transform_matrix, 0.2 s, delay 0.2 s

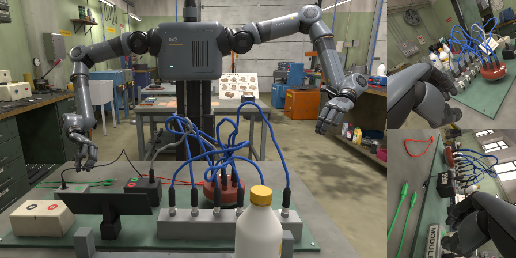R 467 -359 88, 68 1 -73, 26 93 25, 22, tips 17 28 123, 25 66 124, 6 66 125, -13 41 67. L 420 470 222, 17 -39 -91, -82 45 -35, 24, tips 16 -27 124, 25 -67 125, 6 -67 125, -13 -41 66. Base. Camera 1281 106 473, -96 -8 -28, -8 100 -1
right matrix: -0.687 0.260 0.679 0.467 0.361 0.932 0.009 -0.359 -0.631 0.251 -0.734 0.088; gripper: 0.022; thumb: 0.017 0.028 0.123; index: 0.025 0.066 0.124; middle: 0.006 0.066 0.125; ring: -0.013 0.041 0.067
left matrix: -0.540 -0.825 0.168 0.420 -0.805 0.447 -0.391 0.470 0.247 -0.346 -0.905 0.222; gripper: 0.024; thumb: 0.016 -0.027 0.124; index: 0.025 -0.067 0.125; middle: 0.006 -0.067 0.125; ring: -0.013 -0.041 0.066
base: 0.000 0.000 0.000

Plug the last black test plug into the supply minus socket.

right matrix: -0.741 0.423 0.521 0.458 0.533 0.843 0.074 -0.314 -0.408 0.333 -0.850 0.079; index: 0.026 0.065 0.124
left matrix: -0.540 -0.825 0.168 0.420 -0.804 0.447 -0.391 0.470 0.248 -0.346 -0.905 0.222; middle: 0.006 -0.066 0.125; ring: -0.013 -0.041 0.065
